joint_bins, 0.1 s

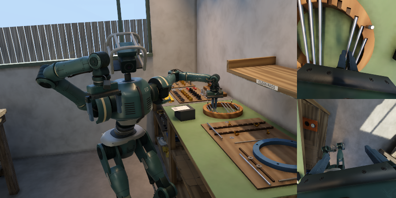R joints -14 133 38 94 -47 101 -152, 383 -323 315, 0 0 -100, 0 -100 0, 110. L joints 82 127 -86 101 -87 88 -65, 136 641 47, -3 2 -100, -63 -78 0, 7. Torso joints 318. Base. Camera 1203 -693 623, -78 55 -28, 59 80 -7

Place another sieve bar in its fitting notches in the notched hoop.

128 128 128 128 128 128 128 255 129 129 126 127 130 126 126 0 128 128 128 128
